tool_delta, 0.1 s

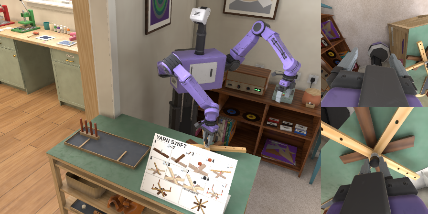R 308 972 1308, 0 100 0, 60 0 -80, 29. L 780 773 1504, 0 100 0, -78 0 -63, 94. Base. Camera 1075, 2 50 87, 100 -3 0

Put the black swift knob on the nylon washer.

R501498503500500500488 B500500500
